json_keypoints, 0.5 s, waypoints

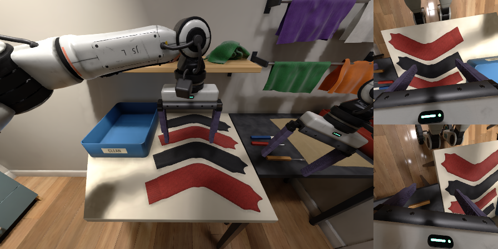R 405 -326 103, 3 30 -95, 34 90 29, 128. L 440 -8 177, 0 0 -100, 0 100 0, 128. Base. Head 0 38. Camera 156 0 452, 79 0 -61, 0 -100 0
{"right": {"points": [401.9, -361.1, 217.4, 379.9, -391.8, 81.6, 430.3, -259.3, 124.1]}, "left": {"points": [440.2, -8.4, 297.4, 440.2, 65.7, 177.5, 440.3, -82.3, 177.4]}, "base": [0.0, 0.0, 0.000], "head": [-0.002, 0.659]}

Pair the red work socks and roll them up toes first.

{"right": {"points": [483.7, -219.9, 235.3, 466.6, -287.3, 112.7, 532.4, -155.0, 120.0]}, "left": {"points": [440.3, -8.0, 297.6, 440.3, 66.0, 177.6, 440.4, -82.0, 177.6]}}
